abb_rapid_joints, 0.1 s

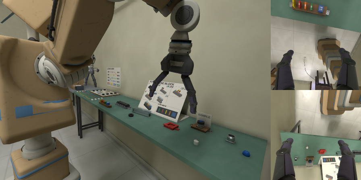R joints 26 125 -12 107 -83 43 15, 238 -522 1071, 14 16 -98, 4 99 17, 126, tips 0 -74 146, 0 74 147. L joints 133 21 -131 80 -75 41 -129, 453 279 1027, 0 0 -100, 0 -100 0, 126, tips 0 75 146, 0 -74 147. Torso joints 454. Base. Camera -138 -666 1168, 78 60 -17, 61 -79 2
T_ROB_R: MoveAbsJ [26.3,125.3,-12.2,107.4,-83.0,43.0,15.2], vmax, fine, tool0;
T_ROB_R: g_MoveTo 126.1;
T_ROB_R: Set_thumb [0.0,-74.4,146.1];
T_ROB_R: Set_index [0.0,73.7,146.7];
T_ROB_L: MoveAbsJ [133.0,20.7,-130.6,79.5,-74.7,41.5,-129.4], vmax, fine, tool0;
T_ROB_L: g_MoveTo 126.1;
T_ROB_L: Set_thumb [0.0,74.6,146.0];
T_ROB_L: Set_index [0.0,-74.0,146.6];
Set_torso [453.7];
Set_base [0.0,0.0,0.0];

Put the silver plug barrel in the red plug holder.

T_ROB_R: MoveAbsJ [38.9,119.0,-23.6,112.7,-82.2,39.7,12.3], vmax, fine, tool0;
T_ROB_R: Set_index [0.0,73.6,146.8];
T_ROB_L: MoveAbsJ [133.0,20.7,-130.6,79.5,-74.7,41.4,-129.4], vmax, fine, tool0;
